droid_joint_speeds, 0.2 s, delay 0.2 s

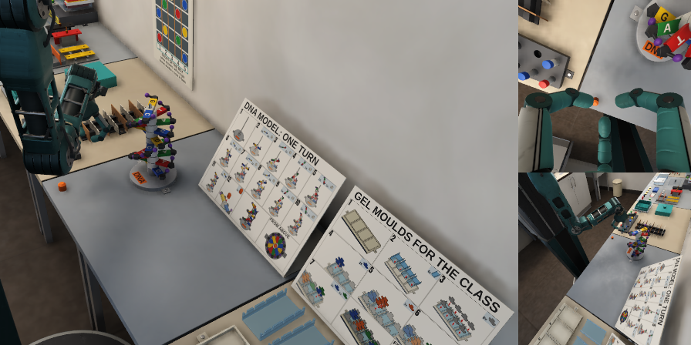R joints -55 -1 106 20 -70 148, 252 312 137, 1 0 -100, -6 -100 -1, 36, tips 0 -26 136, 22 13 137, -23 13 136. Torso joints 839. Base. Camera -91 -939 1016, 49 63 -61, 83 -56 8

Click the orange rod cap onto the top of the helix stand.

[-0.41, -0.12, -0.50, -0.07, 0.64, 0.14, 0.76, 0.000, 0.000, 0.000, 0.000, 0.000, 0.000, 0.000, 0.000, 0.000, 0.000, 0.000, 0.000, 0.00]
